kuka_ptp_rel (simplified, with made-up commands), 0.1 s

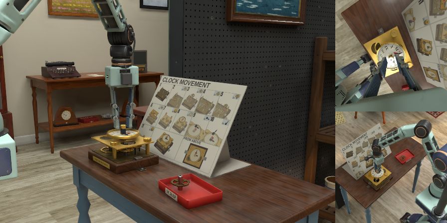R joints 1 34 30 103 -22 48 -43, 485 186 137, 1 0 -100, 99 -12 1, 30. Torso joints 330. Base. Camera -32 -847 395, 55 81 -19, 83 -56 1

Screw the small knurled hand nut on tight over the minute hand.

PTP_REL {A1 1.93, A2 0.87, A3 2.74, A4 -0.07, A5 -2.19, A6 0.70, A7 -10.35}
